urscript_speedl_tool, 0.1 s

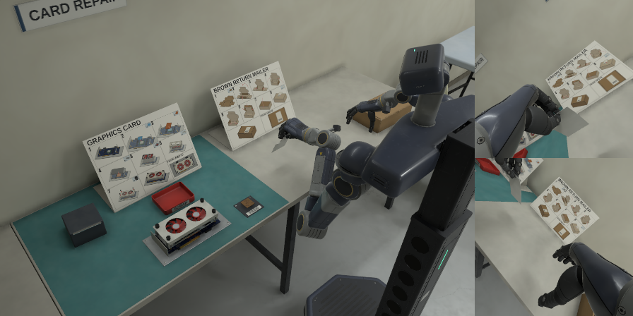R 519 1018 1472, -9 99 5, -85 -11 52, 84, tips 15 -3 125, 21 96 126, 4 96 125, -12 97 122, -28 97 106. L 195 982 1354, -37 81 46, 51 59 -63, 0, tips 16 -41 123, 21 -52 125, 4 -52 125, -12 -48 121, -28 -49 109. Base. Camera 1988, 0 63 78, 100 0 0

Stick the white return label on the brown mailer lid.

speedl(in_tool([0.000, 0.000, 0.000, 0.00, 0.00, 0.00]), a=5) # right
rq_move(34) # right
set_thumb([0.000, 0.000, 0.000]) # right
set_index([0.000, 0.000, 0.000]) # right
set_middle([0.000, 0.000, 0.000]) # right
set_ring([0.000, 0.000, 0.000]) # right
set_little([0.000, 0.000, 0.000]) # right
speedl(in_tool([0.000, 0.000, 0.000, 0.00, 0.00, 0.00]), a=5) # left
rq_move(255) # left
set_thumb([0.000, 0.000, 0.000]) # left
set_index([0.000, 0.000, 0.000]) # left
set_middle([0.000, 0.000, 0.000]) # left
set_ring([0.000, 0.000, 0.000]) # left
set_little([0.000, 0.000, 0.000]) # left
set_base([-0.009, -0.298, -0.02])
